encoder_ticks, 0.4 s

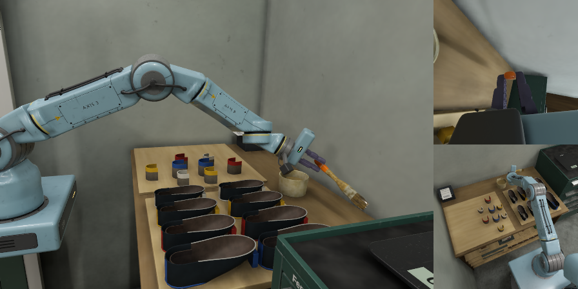R joints 12 60 12 65 -120 32 20, 867 -150 131, 79 -43 -44, 36 -25 90, 16. Torso joints 467. Camera 357 -820 416, 29 92 -28, 96 -29 3
2179,2736,2185,2787,681,2411,2271,16,467

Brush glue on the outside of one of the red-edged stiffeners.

2279,2725,2373,2839,546,2408,2686,0,467
